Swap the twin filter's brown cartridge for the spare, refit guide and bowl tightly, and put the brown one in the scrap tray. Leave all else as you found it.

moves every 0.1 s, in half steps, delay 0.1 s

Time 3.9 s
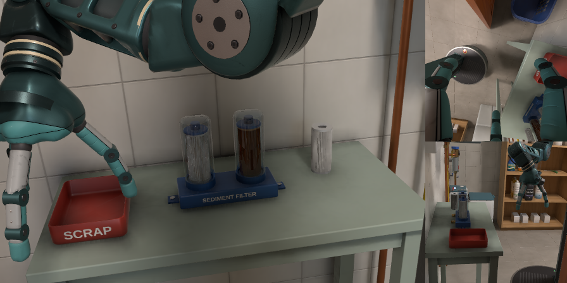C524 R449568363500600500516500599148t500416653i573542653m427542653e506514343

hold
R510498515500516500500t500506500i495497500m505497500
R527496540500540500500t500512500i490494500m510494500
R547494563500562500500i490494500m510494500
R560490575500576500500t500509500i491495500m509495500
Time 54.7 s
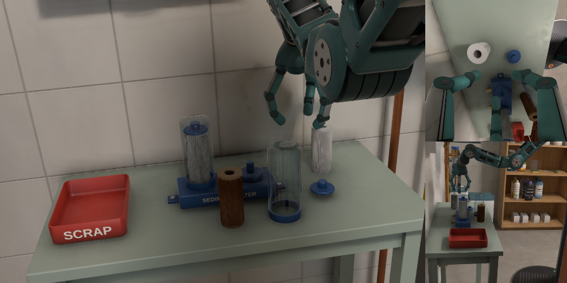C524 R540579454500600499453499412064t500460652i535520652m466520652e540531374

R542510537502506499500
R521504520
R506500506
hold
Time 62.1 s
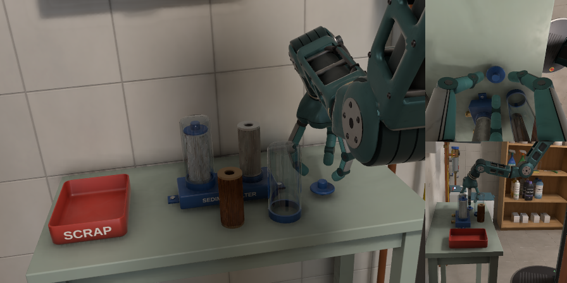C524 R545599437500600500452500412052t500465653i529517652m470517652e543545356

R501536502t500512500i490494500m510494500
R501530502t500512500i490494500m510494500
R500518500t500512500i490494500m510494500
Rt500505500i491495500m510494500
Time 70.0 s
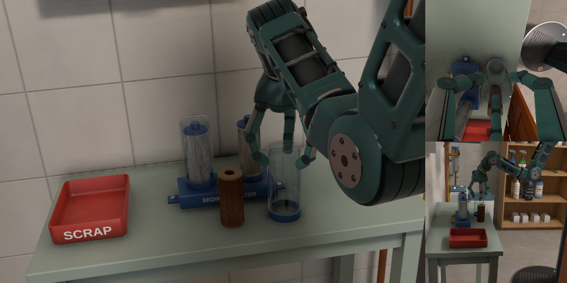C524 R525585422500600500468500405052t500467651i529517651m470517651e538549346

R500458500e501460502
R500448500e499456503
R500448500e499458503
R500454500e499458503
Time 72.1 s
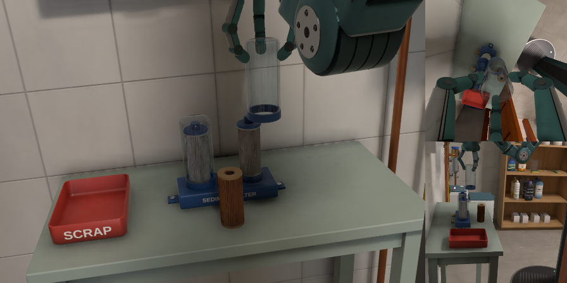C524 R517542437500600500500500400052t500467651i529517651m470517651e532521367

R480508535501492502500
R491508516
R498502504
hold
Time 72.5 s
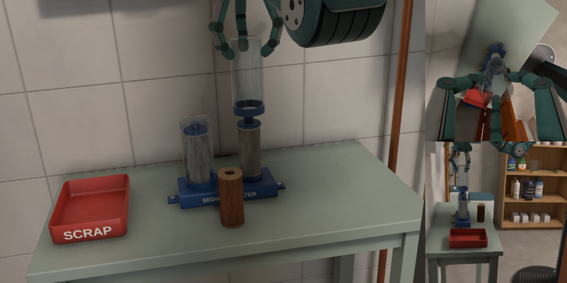C524 R512543445500600499507499400052t500467651i529517651m470517651e530516372

hold
hold
R501518502
R501534502502498499500
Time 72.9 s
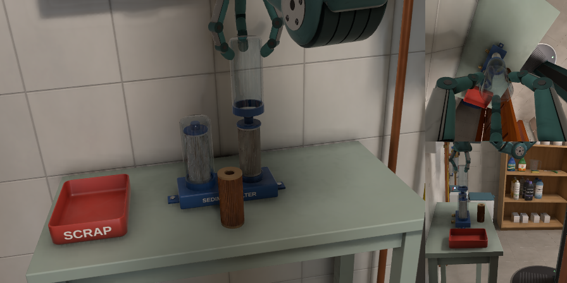C524 R512543445500600500507500400052t500467651i529517651m470517651e530516372

R502544499
R502546499500500500500
R502560499
R500572500
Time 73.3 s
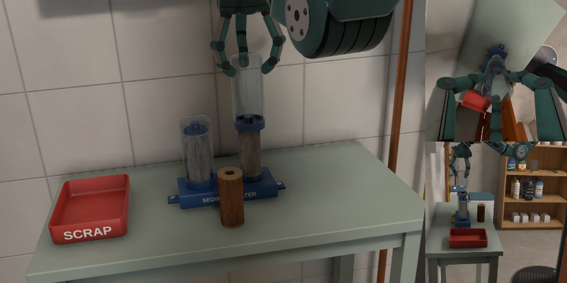C524 R512552445500600500508500400052t500467651i529517651m470517651e531519369

R500578500
R500574500
R500558500
R499540498
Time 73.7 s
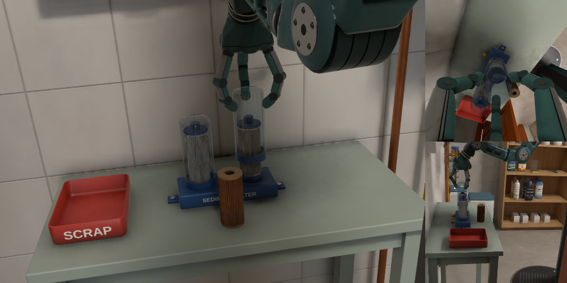C524 R512568446500600500508500400052t500467651i529517651m470517651e532522366

R500528500
R500522500501504502500
R502512499500526500500
R501506502500550500500
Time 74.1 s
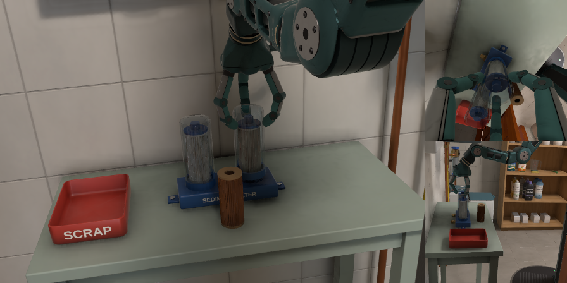C524 R512575445500600499507499400052t500467651i529517651m469518651e532523365

R501508502499570498500
R501508502499582498500
R501506502500588500500
R501506502500590500500
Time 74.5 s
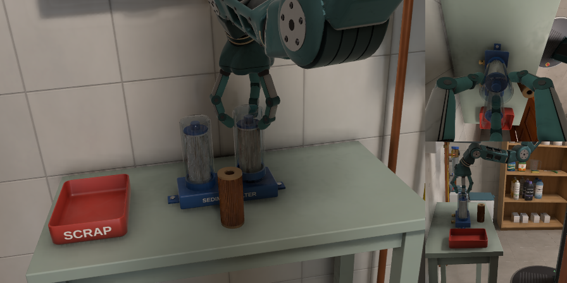C524 R512575445500600500468500405052t500467651i529517651m470518651e528520367

R499508503499588498500
R501508504499586498500
R502506503500570500500
R501506504500552500500
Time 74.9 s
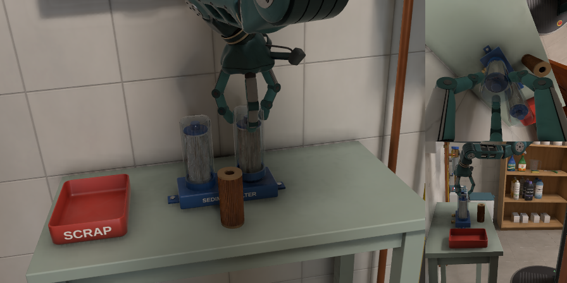C524 R512576445500600500413500451052t500467651i529517651m470517651e521508377

R501506504500540500500
R502506503500524500500
R502506503500510500500
hold
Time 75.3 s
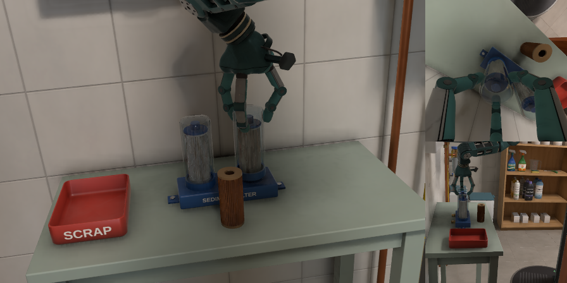C524 R512576445500600501402500479051t500467651i529517651m470517651e519498383

hold
Rt500517494i477487491m523486490
R501504504t500506499i492495498m508495498
Rt500499500i500500501m500500501
R501502504498498501500t500499500i501500500m499501500
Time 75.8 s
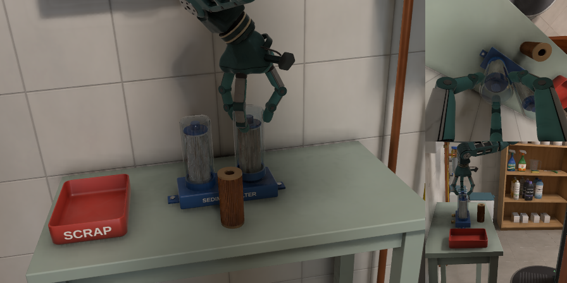C524 R512575445500600500402500480052t500466651i530517652m470518651e518497384

R501502504498484504500t500498500i501500500m499501500
R502502503499466506500t500498500i501501500m498501500
R503500501499458506500t500497500i501501500
R504496499497448507500t500498500i500500499m498501500
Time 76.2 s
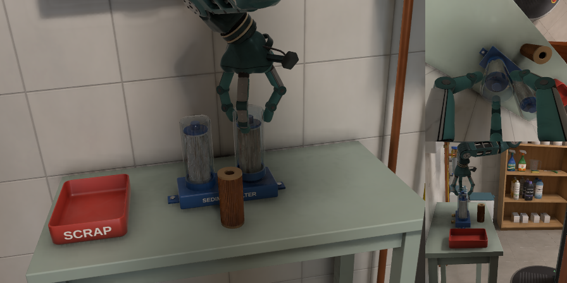C524 R512576446498600499405497468058t500464651i533519652m468518652e521503381

R502494499493422512500
R500494500487398513500
R499494503485386510500t500499500i501501500m499501500
R499494503484388508500t500498501i502501501
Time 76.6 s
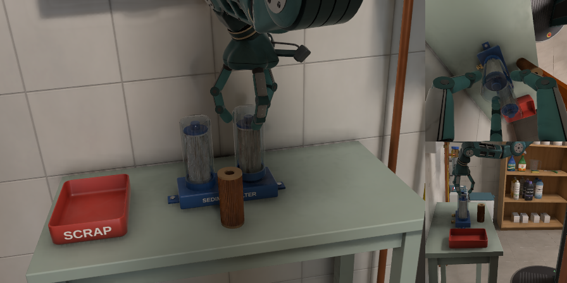C524 R512575445493599490438488422060t500462651i533519651m466519652e526512375

R499496503486402504500m498501501
R499496503489424502500t500498501
R500498500494460502500
R500500500498488501500i501500500
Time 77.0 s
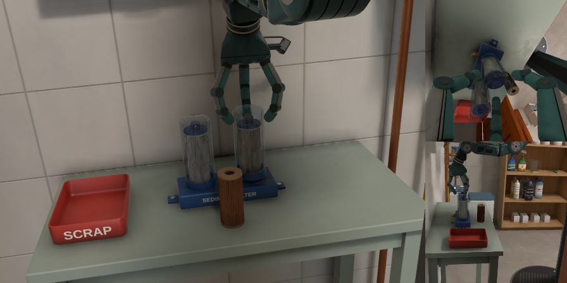C524 R512574445502597477505477403065t500460652i535520652m465520652e529510378

hold
hold
Rt500504500i497498500m504498500
Rt500510500i492495500m509495500
